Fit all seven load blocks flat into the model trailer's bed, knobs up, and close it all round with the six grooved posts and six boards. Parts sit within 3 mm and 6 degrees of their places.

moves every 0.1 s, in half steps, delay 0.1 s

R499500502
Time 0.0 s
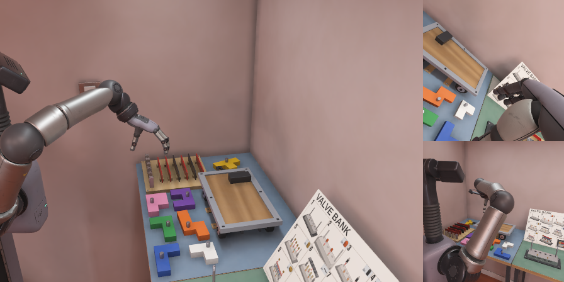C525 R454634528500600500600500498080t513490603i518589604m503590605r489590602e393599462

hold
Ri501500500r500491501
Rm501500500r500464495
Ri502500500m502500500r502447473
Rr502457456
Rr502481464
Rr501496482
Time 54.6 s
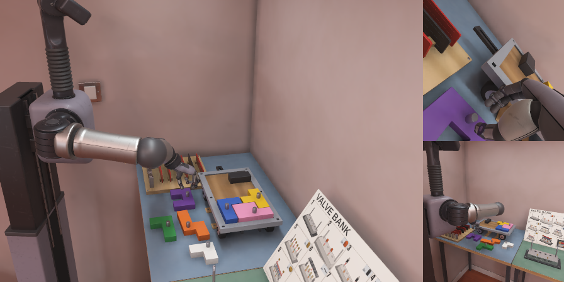C525 R478705588500600500598500522024t512521605i520558605m505558605r492534555e457631513

hold
hold
hold
R502510501
R503522499t500505500i500496500m500497500
R502530501m500496500
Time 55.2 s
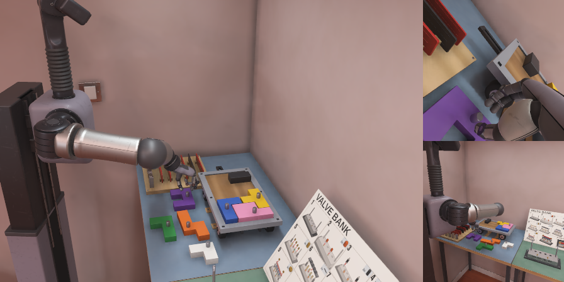C525 R478707589500600500598500522023t512521605i520557605m505557605r492534555e457632514

R500530500t500505500i500495500m500496500
R499522502t500502500i500499500m500499500
R500512500t501506498i500497499m500498499r500500499
Rt500502499i500499500m500499500r500500501
Rt501506498i500497499m500497499r500500499
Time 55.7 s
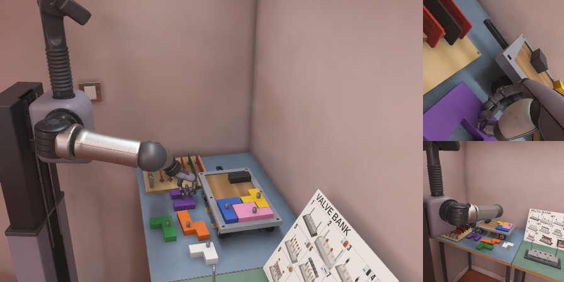C525 R478711588500600500598500522011t513528604i520552605m505553604r492534555e457635515

Rt501509497i499495499m500496499r500500497
Rt501511497m500496499r500500497
Rt500507498r500500498
R499492502t500507498i499495498r500500498
R499476502t500505499i500495499r500500498
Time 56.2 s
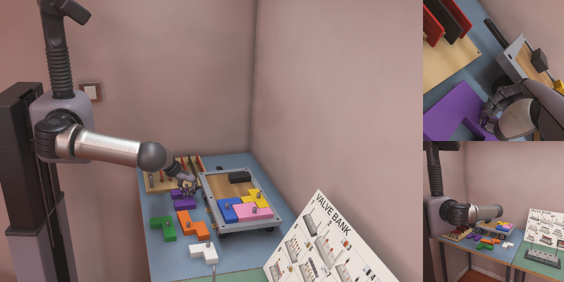C525 R478711588500600500598500522007t513531603i519551605m505550604r492534552e457634515

R499448502r500500498e502478488
R500412500r500500498
R505394496500508500500t501508498r500501498
R518394487500522500500t502509497i499495498m500497499
R529412479499536502500t502510497i498494498r500501499
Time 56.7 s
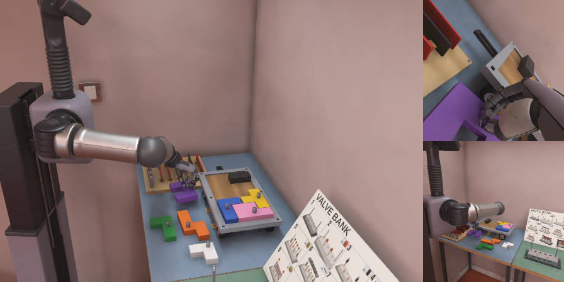C525 R479697588500600500598500519007t512530604i520550605m505550604r492534549e457626512

R538432475499544502500m500496499r500501499
R540450472499546502500t502511496i499493498e500486500
R541462470501548503500r500501499
R541468470501548503500
R543472471501548503500
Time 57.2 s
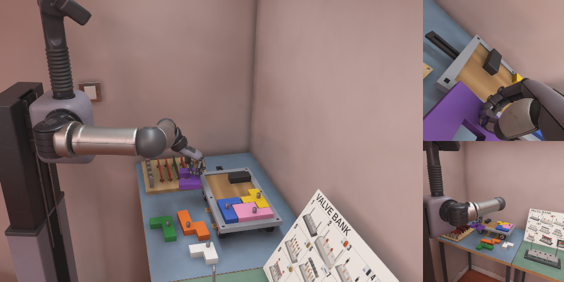C525 R487684582498600501599502487006t513531604i521550605m506550604r492536547e457621511

R543476471499548502500
R543478471501548503500
R541482470501548503500
R541484470501548503500e501504514
R541486470501548503500e501508514
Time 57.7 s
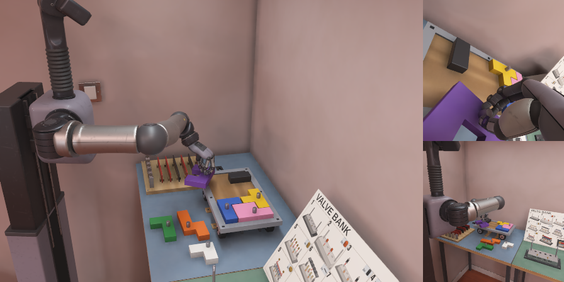C525 R496680575496600502588504453006t513531604i521550605m506550604r492536547e457620514

R541486470502548501500e502508517
R541488470502548501500e503508520
R541490470500548500500
R540492472502548501500
R539496469502548501500
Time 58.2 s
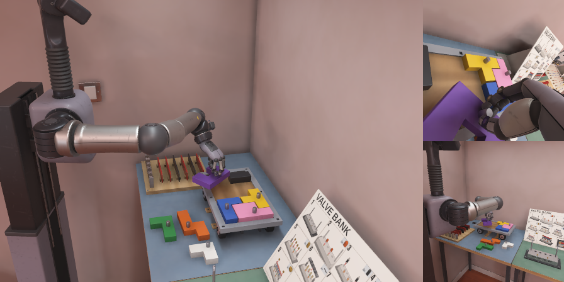C525 R506678569496600504565506425006t513531604i521550605m506550604r492536547e458622518

R541498470502548501500
R541502470502548501500t503511496i498492497m499496498
R538506471502546501500
R535512473503542499500e500522538
R527518478501534498500
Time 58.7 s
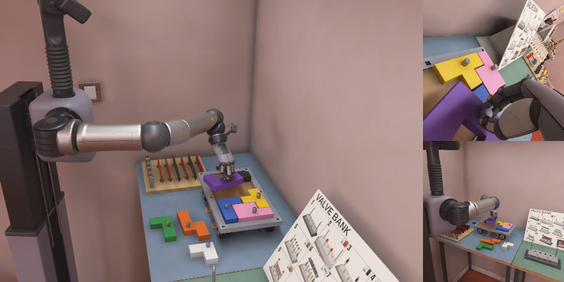C525 R516679562497600508532508406006t513531604i521550605m505549604r492536547e458624526

R518522487501522498500
R509516491500512500500
R502510496500506500500
hold
hold
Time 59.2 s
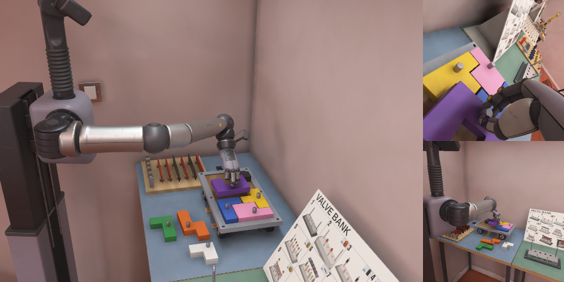C525 R518682560498600508522508403006t513531604i520550605m505549604r492536547e457627530

hold
R499498502498502499500
R495498504493510496500
R492500507487516495500
R492502507487516495500
R495506504
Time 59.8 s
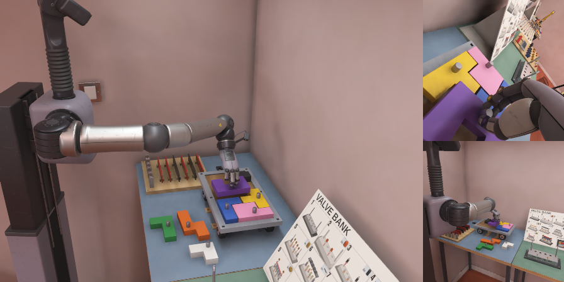C525 R518683560500600504516504401006t513531604i520550605m505549604r492536547e456628534

R497508501
R498512499
R497512501
R497512501
R497512501
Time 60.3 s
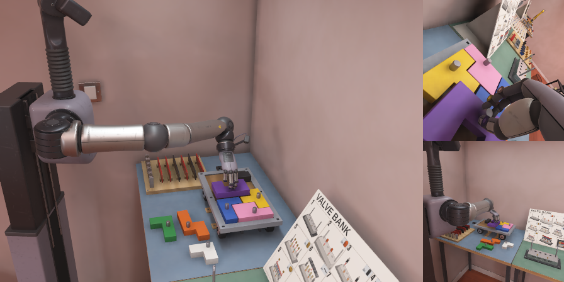C525 R518686560501600501513501401006t513531604i520550605m505549604r492536547e456629536

R497512501
R500510500
R502510501500502500500
R502508501
R501510503500502500500
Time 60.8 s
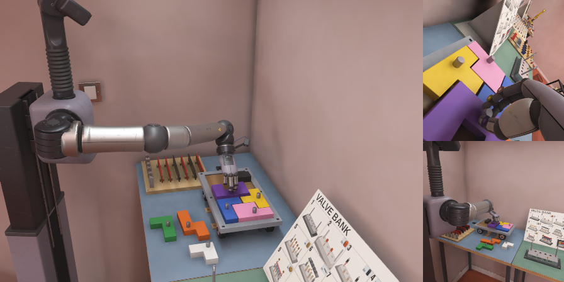C525 R518688560501600501512501401006t513531604i520550605m505549604r492536547e455631538

R500508500
R498506495500498500500
R498504495i498491497m501498500
R498502495
R498502499
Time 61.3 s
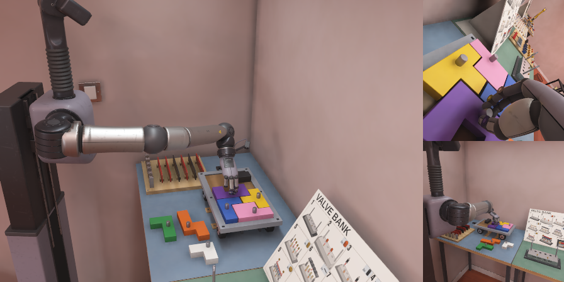C525 R518690560501600501513501401006t513531604i520550605m505549604r492536547e455632538

hold
hold
R498498499
hold
hold
hold
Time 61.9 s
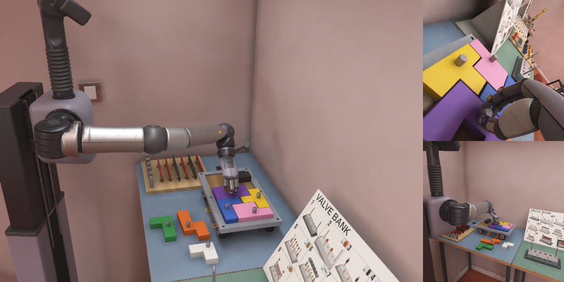C525 R518690560501600501513501401006t514531604i520550605m506549605r492536547e455632538

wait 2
Rt501506498i499495498m500499499
Rt500501500i500499500m500499500
R497498501t500499500i500501500m500501500
Rt500498500i500503500m500503500
Rt500497500i500504500m500505500
Rt500493500i500507500m500507500r500499502
Ri499505500r500499504
Rt500495501m500504501r500498505
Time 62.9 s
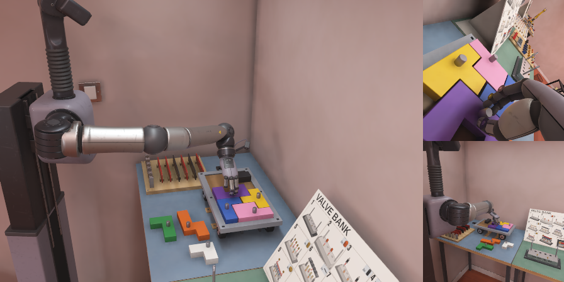C525 R518690560501600501513501401020t513524604i521557605m506556605r492535549e455632537

Rr500499505
Rt499498500r500499504
Rr500500503
hold
R499492502
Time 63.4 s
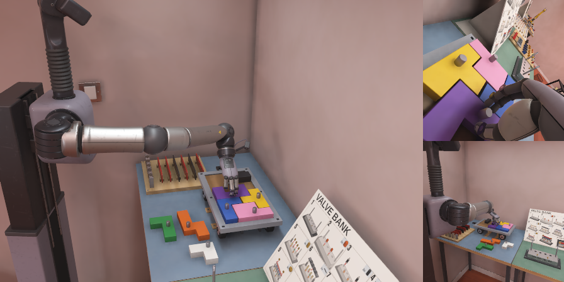C525 R518690560501600501513501401025t512520604i520558605m506558606r492534555e455632537

R499478502
R496464500
R492452498500498500500
R481456490500490500500
R460476481498478499500e514458414
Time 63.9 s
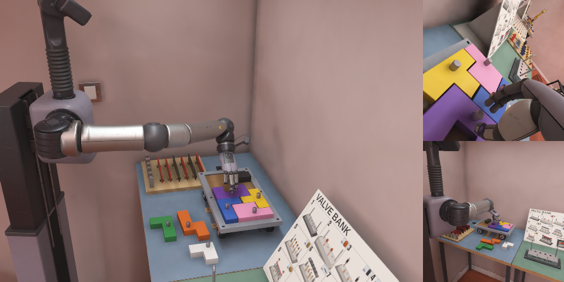C525 R517683559501600501515501401025t512520604i520558605m506558606r492534555e457627533

R437502469498468499500
R418526458499460502500
R409540454499456502500e493466390
R406550455499454502500e487478400
R408554455499454502500
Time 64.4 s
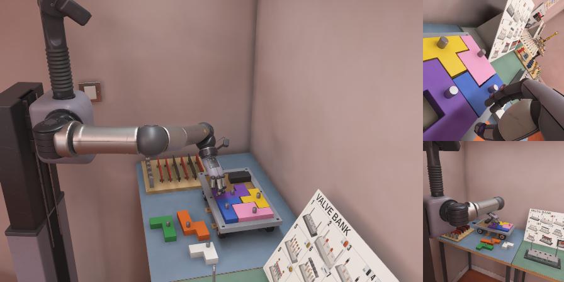C525 R502688551501600500542500409025t512520604i520558605m506558606r492534555e457620510

R407560457499454502500
R411562459499456502500
R418564463499460502500
R435556470499468502500e484516453
R456546481499478502500e490520472
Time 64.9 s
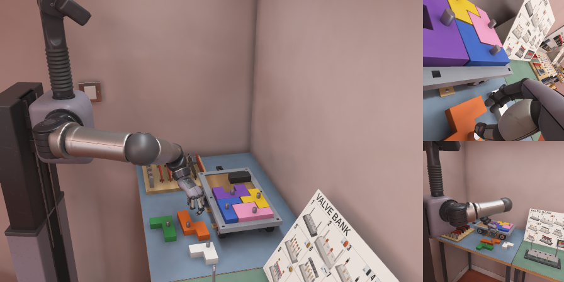C525 R483702542501600500570500428025t512520604i520558605m506558606r492534555e453621496

R473532490499488502500
hold
hold
hold
hold
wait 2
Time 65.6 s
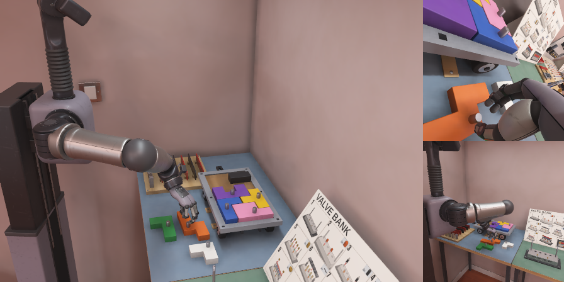C525 R481706541500600500572500431025t512520604i520558605m506558606r492534555e452623494

R501500503
hold
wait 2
R499510502
R499520502t500504500i500495500m500495500
R499528502t500505500m500494500
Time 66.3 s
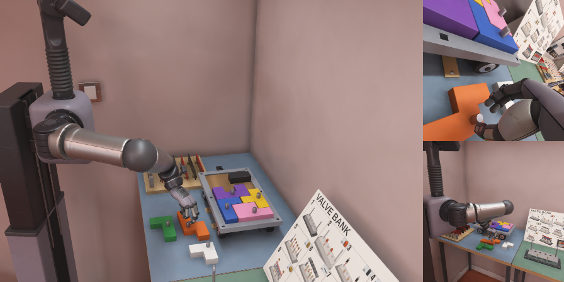C525 R481707541500600500572500431023t512521604i520557606m506557606r492534555e453624495

R499526502i500495500
R499520502t500501500i500498500m500499500
R499512502t501505499i500496499m499497499r500500499
Rt500501500i500498500m500499500r500499500
Rt500505499i500497499m500497499r500500499
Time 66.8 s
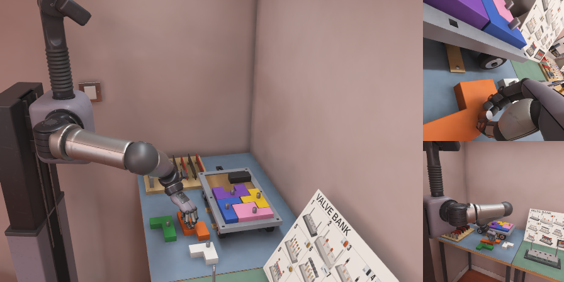C525 R481711541500600500572500431012t513526604i520551605m505551605r492534555e453626496

Rt500500501i500501500m500501500r500500501
Rt500498500i500496500m500495500
hold
Ri500496500m500495500
R497500501i500495500m500501500
Ri500495500
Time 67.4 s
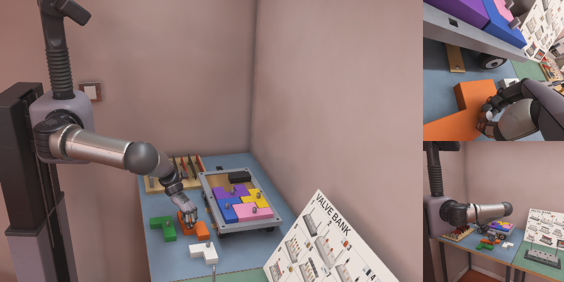C525 R481711541500600500572500431010t513524604i520547605m505547606r492534556e453626496

Rt500502500i500499499m500498499
Rt501507498i499498498m500495498r500500499
Rt501507499r500500497
R499490502
R499478502t500507498i499497499m499496499
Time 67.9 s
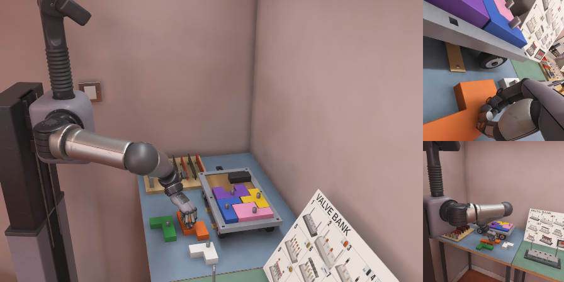C525 R481712541500600500572500431008t513525604i520546605m506546605r492534554e453626496

R501452503t500509498i499496499r500500498
R502422505r500500498e492460477
R507394513503500499500t501509497i499494498m500495498r500500498
R514382525t501510497m500494497r500500498
R527386544504502497500t501512496i498493497r500500498
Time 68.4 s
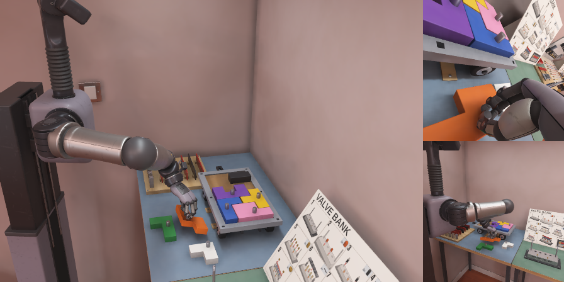C525 R482695542500600501572500431007t513526604i521546605m505546605r492534550e452617493

R537396563504504497500r500500498
R548412580504504497500m500494497r500501498e514470555
R557430592506504497500e519486571
R563452599506504497500e521502584
R566472606507504495500
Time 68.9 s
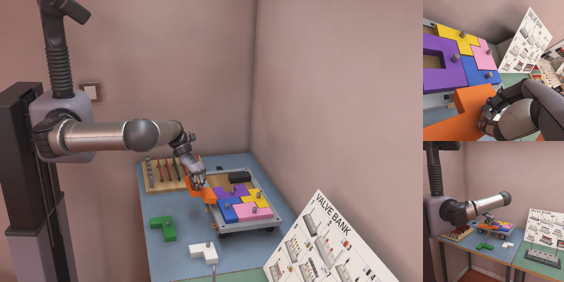C525 R491678557502600504570501429006t513526604i520546605m506546605r492535548e455611505

R562496601507504495500m499493497r500501499
R556516591507504495500
R541530567
R524534540
R510526519502502496500
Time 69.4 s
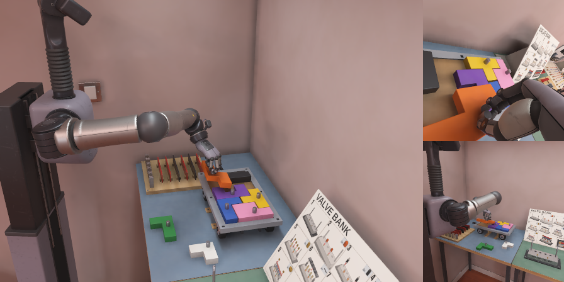C525 R504680576504600508568503427006t513526604i520546605m505545605r492536547e457615523

R503514506
hold
hold
hold
hold
hold
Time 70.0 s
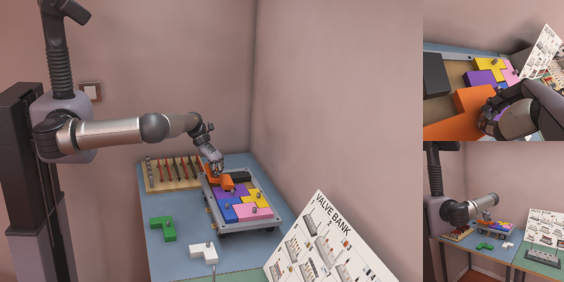C525 R505682577506599508568502426006t513526604i520546605m505545605r492536547e457617524

R496498500
hold
R496498498
R498498499
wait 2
R497498501501498498500
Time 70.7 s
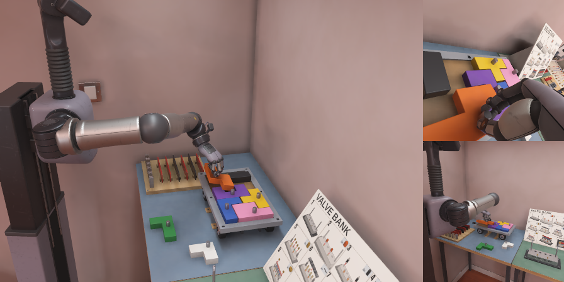C525 R504683577506599508568502426006t513526604i520546605m505545605r492536547e457616524

R496498498502496488500e500500487
R495498497505496478500
R495498497507494470500
R495498497508494468500i499494498m500493496
R496502498504496475500
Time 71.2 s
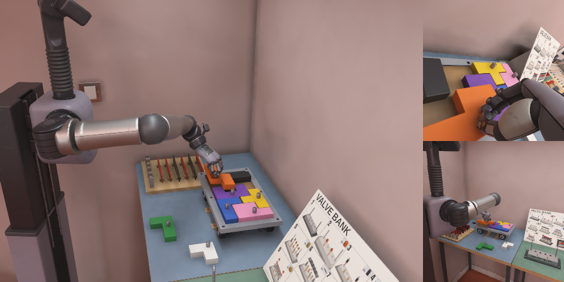C525 R504683577520597512570494429006t513526604i520546605m505545605r492536547e457616520

R496508498
R498512499
R497514501
R499512502
R497512501
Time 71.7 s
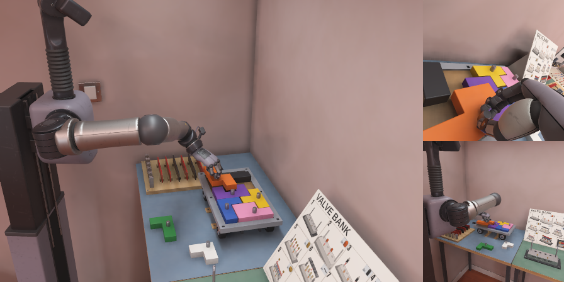C525 R504685576526596513570491429006t513526604i521546605m506546605r492536547e457617520

R497512501e501512498
R497512501e501512498
R500512500e501514498
R501512498500504500500t501514496i499496499m498492496
R501512498
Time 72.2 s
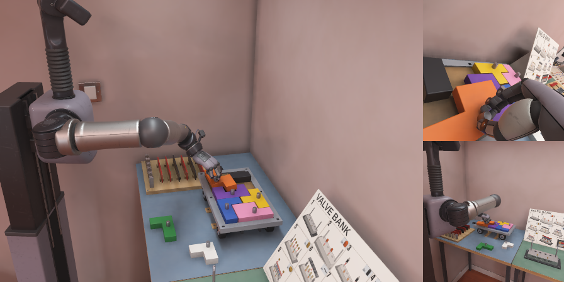C525 R504688576526596513569491428006t511526604i520544605m505545605r492536547e458619521

R501510498500504500500
R501510498
R501498503500500500500
hold
hold
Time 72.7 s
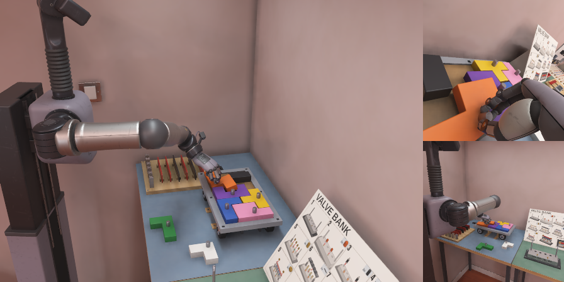C525 R504689576526596513568491428006t511526604i520544605m504545605r492536547e458620521

Rt504513496
hold
hold
R504488502
R505476503
R504466502
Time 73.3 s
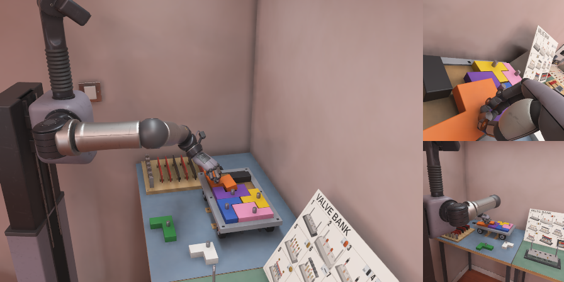C525 R504688576526596513569491428006t511526604i520545605m504545605r492536547e458619521

R501464503
R499474502i498494497
hold
hold
hold
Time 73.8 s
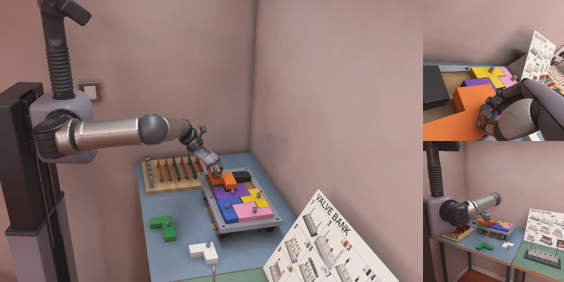C525 R505683576526596513569491428005t514527604i521547606m504544605r492536547e457616521

hold
hold
R497498501497496501500
R497500501494492503500t500512496
R496500500492490502500
R496502500494492503500
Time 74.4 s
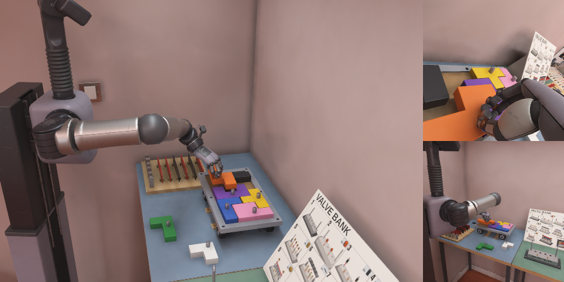C525 R505683576525596511571490430005t513527604i521547606m504544605r492536547e457616521

R497504501
R497506501
R497510501
R497512501
R497512501
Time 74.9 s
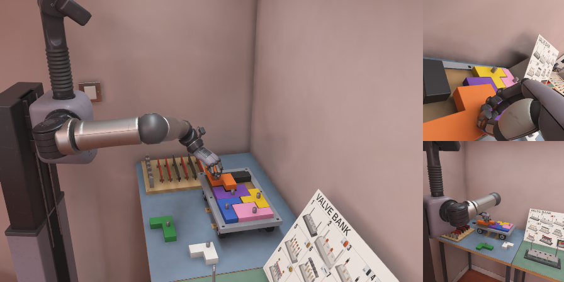C525 R505685576523597510573490432005t513527604i521547605m504544605r492536547e457616521

R499512502
R499512502
R500512500t499512496
R500512500500504500500
R501510498500506500500
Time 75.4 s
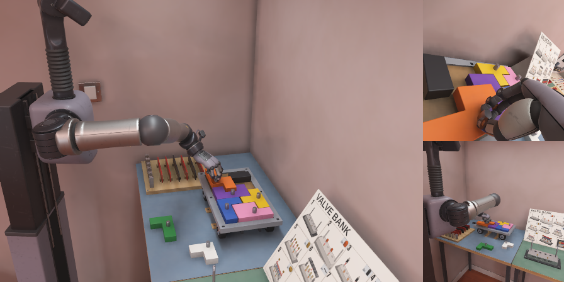C525 R505688576523597510572490432005t513527604i521547605m504544605r492536547e458618522

R500510500e502518505
R498508499
R497506501
R496506498
hold
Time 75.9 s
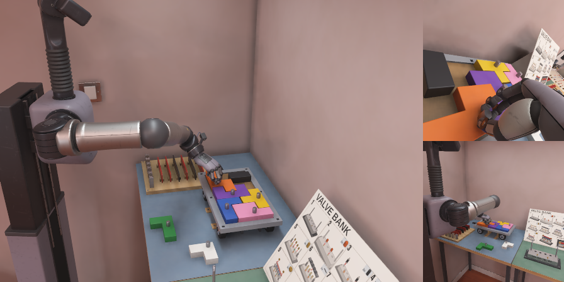C525 R505690576523597509571490430005t513527604i521547605m504544605r492536547e458620522

R497504501
hold
hold
R497498501
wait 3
Rt498511496i498492497
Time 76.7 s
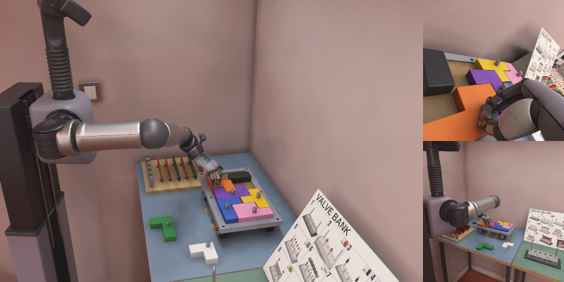C525 R505691576523597509571490430005t513527604i521547605m504544605r492536547e458620522

hold
Rt499506498i499496498m500497498
Rt501500500i500501500m500500501
Rt501499500i500502500m500502500
Rt501497500i500503500m500503500
R500490500t500496500i500503500m500504500
R500478500t500492500i500510500m500511500r500499502
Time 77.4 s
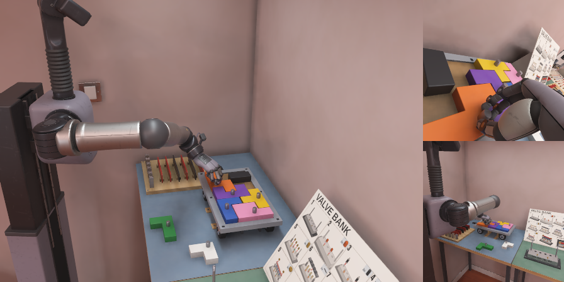C525 R505690576523597509571490430012t513524604i521550605m504547605r492536547e458620522

R491458495t500495500i499509500m500510500r500499504
R477442483499500502500t500499501i499506500m501508500r500498505
R455444465496502507500r500499505
R428466444494504511500r500499504e492468439
R412498428494504515500r500500503e491486432
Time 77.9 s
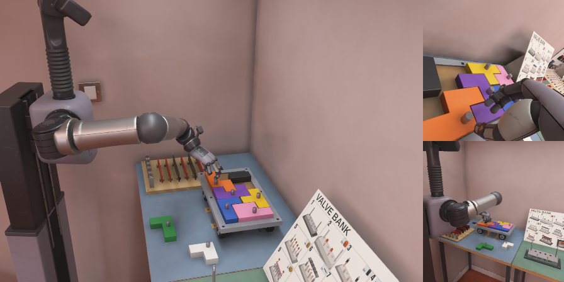C525 R496681569519598507570491430025t513521605i520558605m505558605r492534554e457613516

R404524421493504517500e490500429
R404540421493504517500
R405552424493506517500
R408560426493506517500
R412566428493506517500e490532454
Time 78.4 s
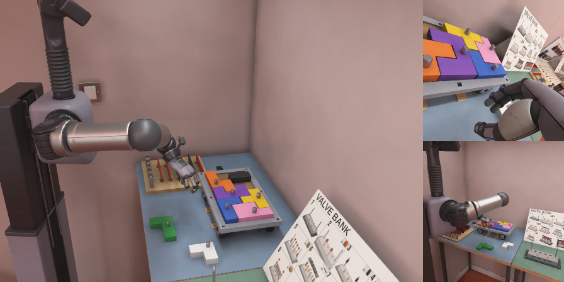C525 R478689554509600503569496428024t513521605i520558605m505558605r492534555e455614502

R419570434494504515500
R432572445495504513500
R448566461497502510500
R468552479499502506500
R483532489
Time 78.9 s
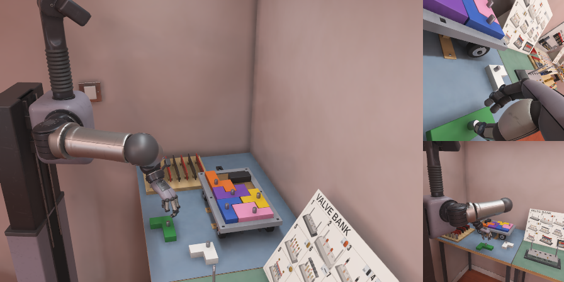C525 R464703543501600500568500426024t513521605i520558605m505558605r492534555e453621496

R495516497
hold
R499500502
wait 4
R501498503
hold
hold
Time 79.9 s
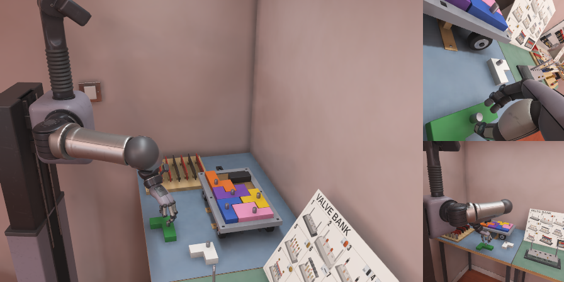C525 R464706542500600500567500426024t513521605i520558605m505558605r492534555e453622497

hold
R500512500
R500522500t500505500i500495500m500496500
R500530500t500506500i500494500m500495500
R499528502m500495500
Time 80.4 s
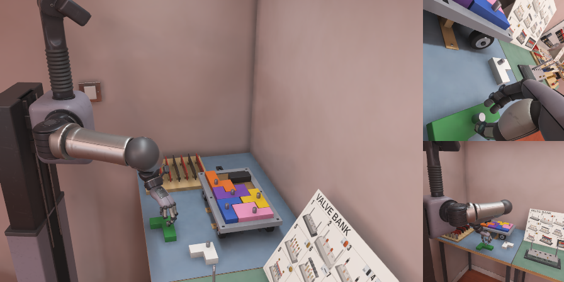C525 R464708542500600500567500426018t513524605i520554606m505555605r492534555e454624497

R497522501t500505498i499497499m500498499
R499512502t500501500i500499500m500499500e500512500
R499506502m500499500e500508500
Re499506497
hold
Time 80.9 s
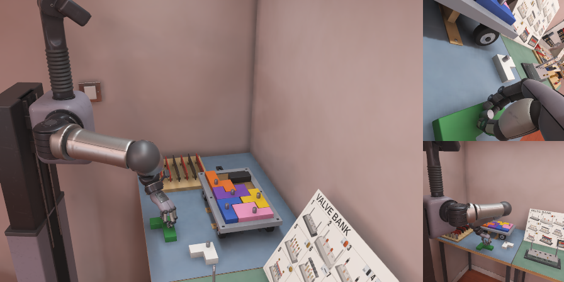C525 R464712542500600500567500426012t513527605i520552606m505552605r492534555e454626498

Rt500506500i500494500m500495500
hold
Rt500506500i500494500m500495500
Rt500505498i499497499m500499499
Rt501511496i498496498m500497498r500500499
Rt501515494i498494497m500494497r500500497
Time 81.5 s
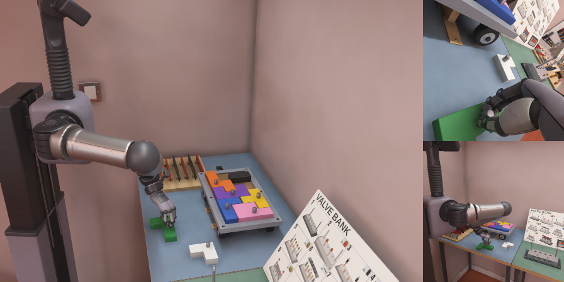C525 R464712542500600501567500426007t513530605i520548606m505550606r492534555e454626498

R500490500i498493497m500493497
R500476500
R503450506500496500500r500500498
R509422514500490500500r500500498
R522404527499480502500e493440492
